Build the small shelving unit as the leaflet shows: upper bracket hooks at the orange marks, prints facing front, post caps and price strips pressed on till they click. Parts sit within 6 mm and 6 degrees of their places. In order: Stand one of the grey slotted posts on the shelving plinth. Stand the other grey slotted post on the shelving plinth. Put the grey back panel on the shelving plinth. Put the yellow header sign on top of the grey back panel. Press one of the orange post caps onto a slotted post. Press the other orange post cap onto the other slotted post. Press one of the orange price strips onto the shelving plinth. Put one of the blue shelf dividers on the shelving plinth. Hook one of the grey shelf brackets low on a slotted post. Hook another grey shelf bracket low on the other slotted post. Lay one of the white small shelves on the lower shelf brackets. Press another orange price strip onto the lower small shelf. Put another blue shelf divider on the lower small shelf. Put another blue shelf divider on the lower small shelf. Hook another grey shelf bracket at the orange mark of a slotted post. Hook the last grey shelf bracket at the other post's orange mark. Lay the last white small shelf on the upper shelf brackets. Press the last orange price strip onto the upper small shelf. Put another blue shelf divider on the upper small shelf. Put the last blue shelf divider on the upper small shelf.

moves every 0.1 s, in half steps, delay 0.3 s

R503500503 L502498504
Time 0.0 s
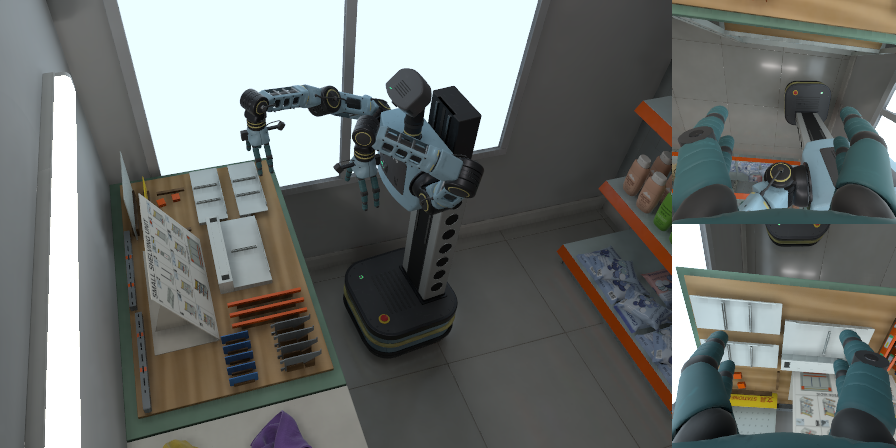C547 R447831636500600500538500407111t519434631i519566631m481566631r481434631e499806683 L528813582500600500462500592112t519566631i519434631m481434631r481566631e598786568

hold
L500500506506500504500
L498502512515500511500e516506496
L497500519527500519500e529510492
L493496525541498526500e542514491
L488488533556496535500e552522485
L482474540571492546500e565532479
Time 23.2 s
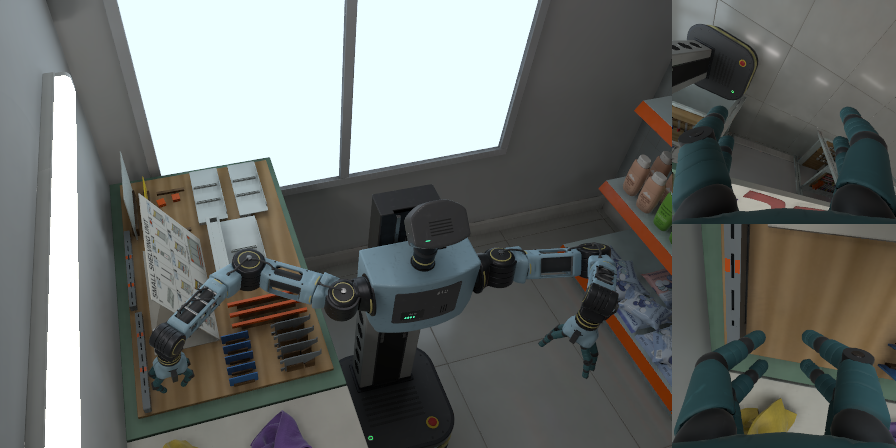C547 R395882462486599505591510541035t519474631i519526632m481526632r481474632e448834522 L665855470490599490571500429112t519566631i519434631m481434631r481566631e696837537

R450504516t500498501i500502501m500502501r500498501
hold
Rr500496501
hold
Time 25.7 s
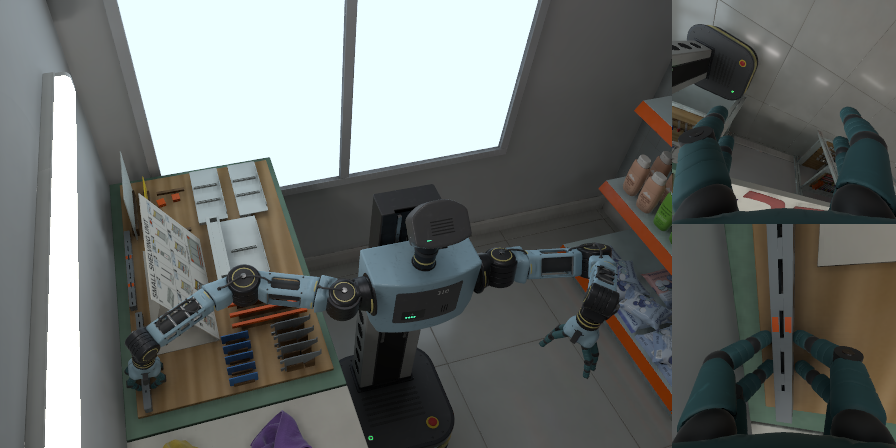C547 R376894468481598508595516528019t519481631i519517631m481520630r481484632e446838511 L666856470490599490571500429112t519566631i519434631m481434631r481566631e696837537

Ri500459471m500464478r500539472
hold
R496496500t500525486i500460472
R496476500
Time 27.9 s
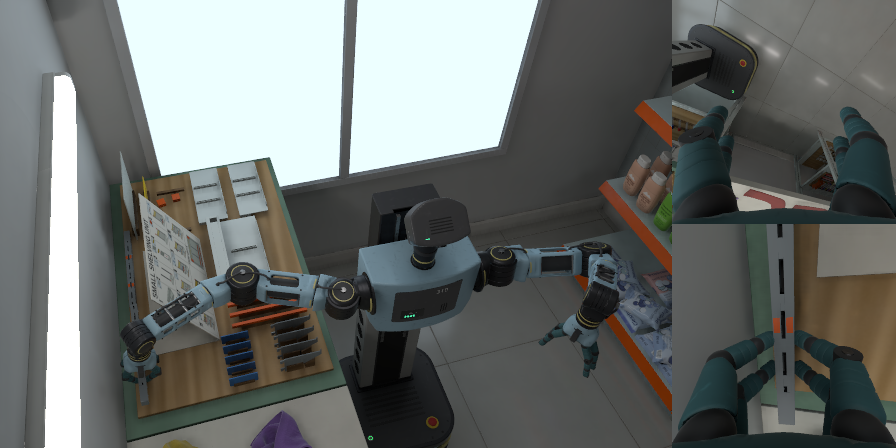C547 R375883468481598510595516528013t518486629i519515631m481517629r481487630e446834510 L665853470490599490571500429112t519566631i519434631m481434631r481566631e696835537

R501426502e500436500 L501430502e500436496
R502428504e500436500 L501432502e500438496
R502430504e500436500 L503434503e499438498
R503436501e500438500 L503438503e500440500
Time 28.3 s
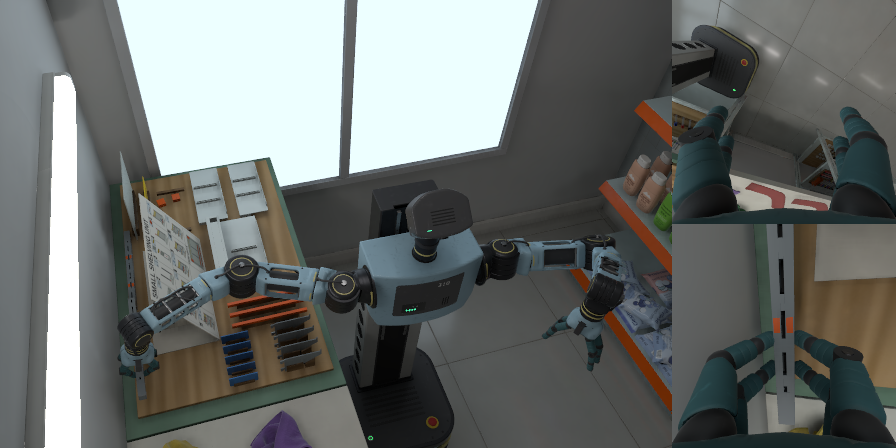C547 R375874468481598510595516528013t518486629i519515631m481517629r481487630e446825510 L665844470490599490571500429112t519566631i519434631m481434631r481566631e696827537

R503438501e500438500 L503440503e500440500
R503438501e500440500 L503442501e500440500
R503438501e500440500 L503442501e500438500
R501436502e500438500 L503440501e500438500
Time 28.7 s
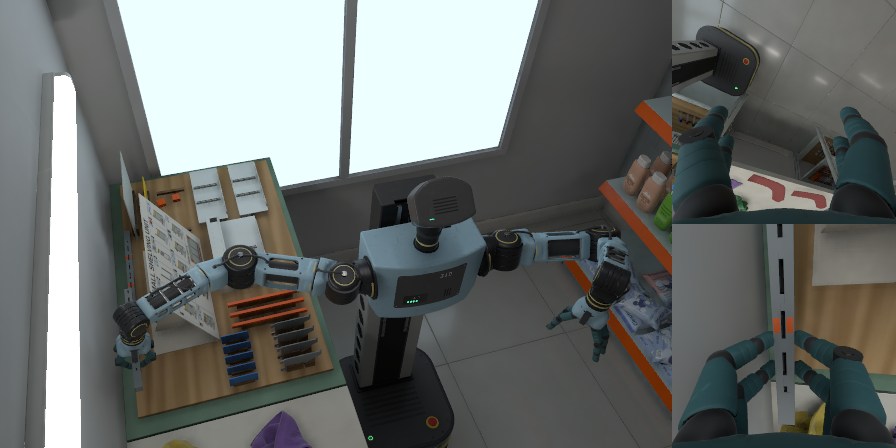C547 R375863468481598510595516528013t518486629i519515631m481517629r481487630e446815510 L665833470490599490571500429112t519566631i519434631m481434631r481566631e696817537

R501436502e500438500 L502440504e500438500
R502436504e500438500 L502440504e500438500
R503436503e500438500 L502440504e500438500
R503436503e500438500 L503438501e500438500
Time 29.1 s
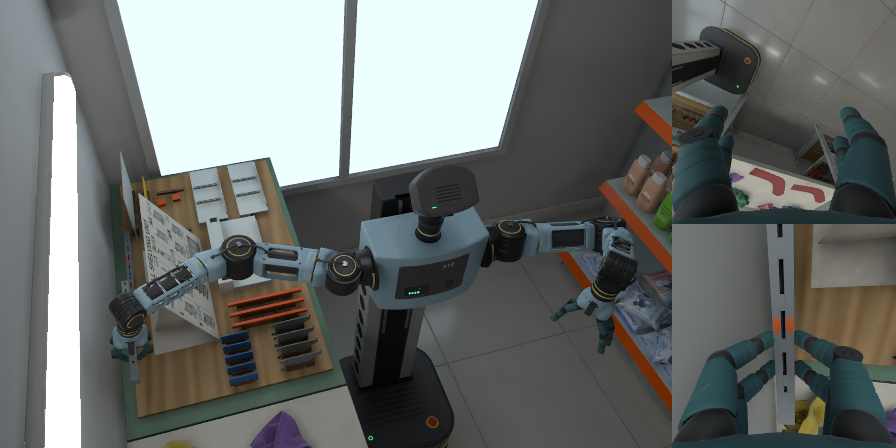C547 R375853468481598510595516528013t518486629i519515631m481517629r481487630e446805510 L665823470490599490571500429112t519566631i519434631m481434631r481566631e696807537

R503436501e500440500 L503440501e500440500
R503438501e500440500 L503440501e500440500
R503436501t500524487i500459469m500463476r500537475e500438500 L503438503e500440500
R503436501e500438500 L503440503e500440500
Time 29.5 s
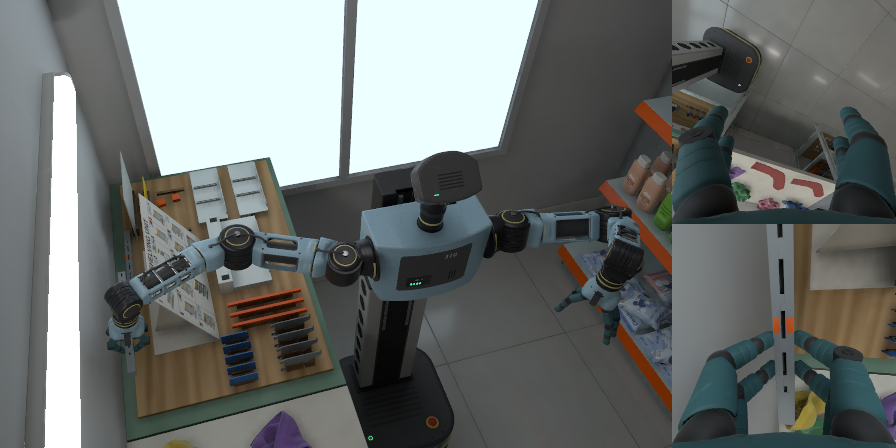C547 R375843468481598510595516528013t518486629i519515631m481517629r481487630e446795510 L665813470490599490571500429112t519566631i519434631m481434631r481566631e696797537

R502436504e500438500 L503440503e500440500
R502436504e500440500 L502440504e500440500
R502434504e500438500 L502438504e500438500
R503436501e500438500 L502438504e500438500
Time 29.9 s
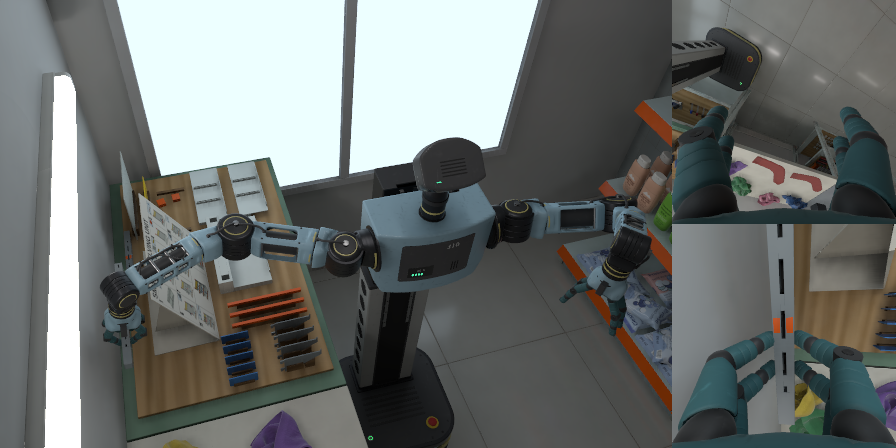C547 R375833468481598510595516528013t518486630i519515631m481517629r481487630e446785510 L665803470490599490571500429112t519566631i519434631m481434631r481566631e696787537

R503436501e500438500 L503440501e500438500
R503438501e500438500 L503440501e500438500
R503440501e500440500 L503444501e499440503
R503448503e501442502 L503452503e500442506
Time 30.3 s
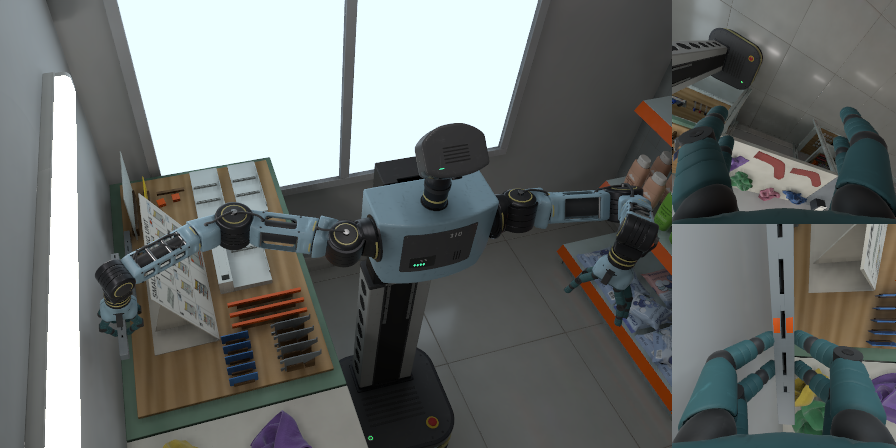C547 R375823468481598510595516528013t518486630i519515631m481517629r481487630e446775510 L665793470490599490571500429112t519566631i519434631m481434631r481566631e696777537

R503458503e501452502 L503462503e500452506
R502468504e501466502 L503472503e499468503
R502478504e500480500 L503482503e499480503
hold
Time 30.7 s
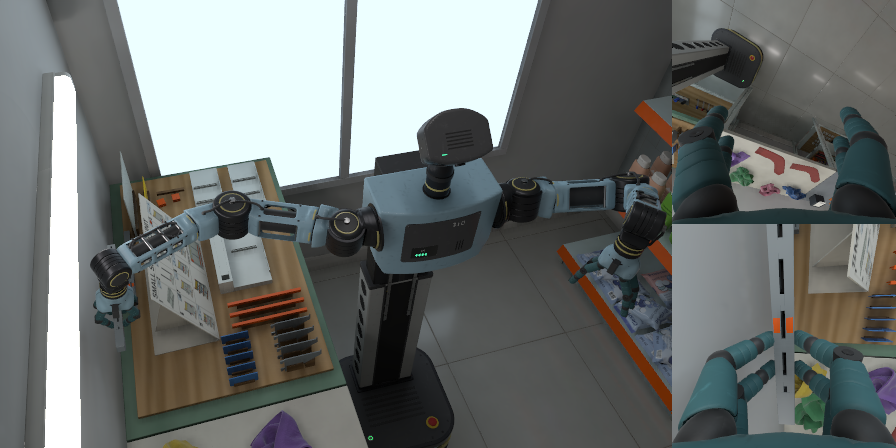C547 R375814468481598510595516528013t518486630i519515631m481517629r481487630e446765510 L665784470490599490571500429112t519566631i519434631m481434631r481566631e696767537

R503492501
hold
hold
hold
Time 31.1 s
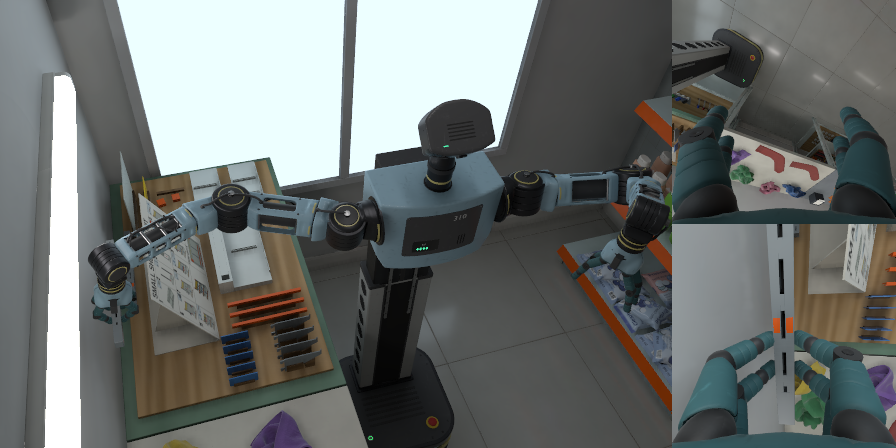C547 R375811468481598510595516528013t518486630i519515631m481517629r481487630e446761510 L665781470490599490571500429112t519566631i519434631m481434631r481566631e696763537

B500500499
B500502493
B499505483
B499508471
B499510461
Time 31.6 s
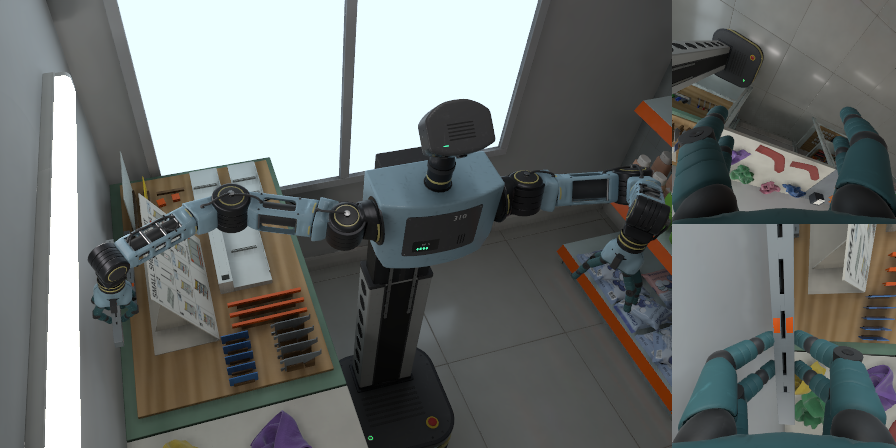C547 R375810468481598510595516528013t518486630i519515631m481517629r481487630e446761510 L665780470490599490571500429112t519566631i519434631m481434631r481566631e696762537

B499513451
B498515442
B498517435
B498519430
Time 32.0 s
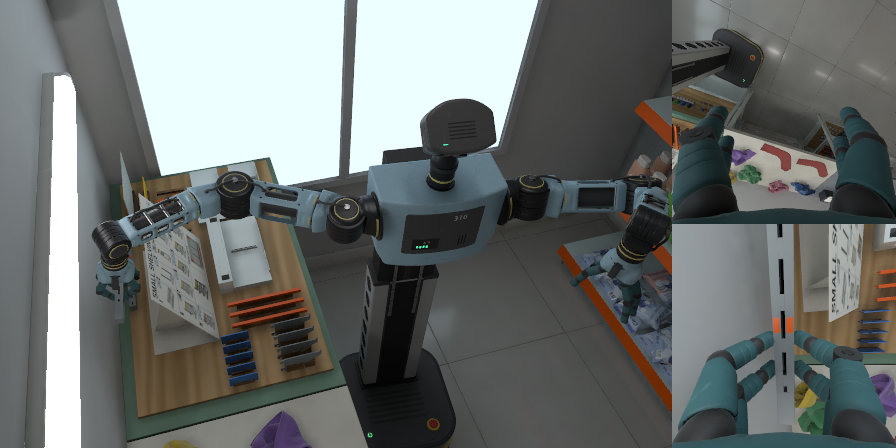C547 R373810489482598512597516518013t518486630i519515631m481517629r481487630e447761522 L661780462489599491563500423112t519566631i519434631m481434631r481566631e699762528

B498520425
B498520423
B499520423
B499520425
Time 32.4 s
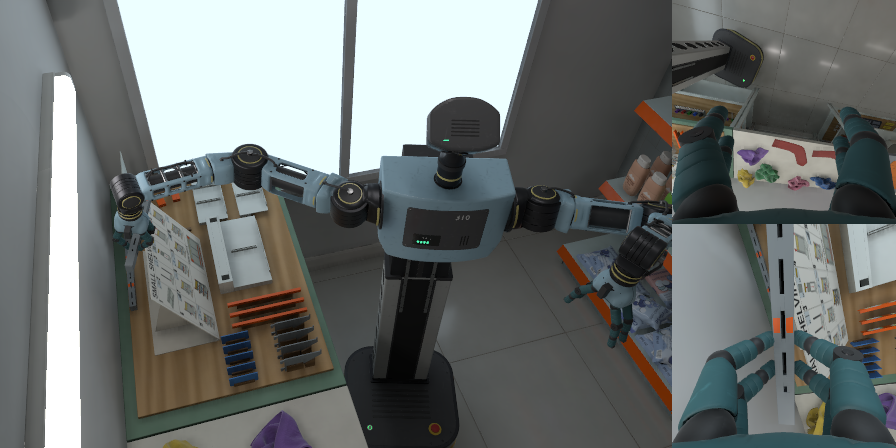C547 R375810532485598515599516498013t518486630i519515631m481517629r481487630e454761547 L652780446488599494546500411112t519566631i519434631m481434631r481566631e702762505

B498519428
B498518433
B499516439
Rt500523488i500458468m500463475r500536476 L503500501 B499514447
